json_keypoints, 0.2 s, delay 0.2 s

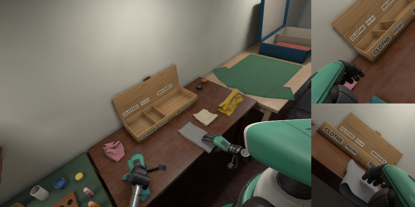R 426 -198 788, 64 7 -76, 76 8 65, 83, tips 15 -1 125, 21 96 126, 4 97 125, -12 97 122, -27 95 107. L 533 218 928, 23 -9 -97, -91 33 -25, 80, tips 15 1 124, 21 -94 125, 3 -94 125, -13 -95 122, -28 -96 107. Base. Camera 97 329 1692, 65 -40 -65, -62 -77 -15
{"right": {"points": [348.2, -206.3, 879.3, 386.6, -202.4, 754.5, 464.6, -194.0, 821.4], "thumb": [15.3, -1.5, 125.4], "index": [21.2, 96.4, 125.8], "middle": [3.9, 96.8, 125.3], "ring": [-12.3, 97.5, 121.6], "little": [-27.3, 94.8, 107.1]}, "left": {"points": [504.6, 228.6, 1044.0, 487.3, 234.4, 915.4, 578.1, 202.0, 940.2], "thumb": [14.7, 0.5, 124.2], "index": [21.3, -94.3, 125.4], "middle": [3.5, -93.7, 125.4], "ring": [-12.7, -94.9, 121.6], "little": [-28.0, -95.8, 106.7]}, "base": [0.0, 0.0, 0.000]}

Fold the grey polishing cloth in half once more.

{"right": {"points": [356.7, -206.3, 883.4, 398.8, -202.0, 761.9, 469.3, -194.4, 822.3], "thumb": [15.1, 0.3, 123.9], "index": [21.2, 91.0, 125.2], "middle": [3.9, 91.2, 125.2], "ring": [-12.3, 92.2, 121.6], "little": [-27.6, 93.4, 107.4]}, "left": {"points": [504.8, 228.7, 1043.9, 487.4, 234.5, 915.3, 578.2, 202.1, 940.1], "thumb": [14.8, 0.3, 124.3], "index": [21.3, -94.5, 125.4], "middle": [3.5, -94.0, 125.4], "ring": [-12.6, -95.2, 121.6], "little": [-27.9, -96.2, 106.5]}, "base": [0.0, 0.1, 0.000]}
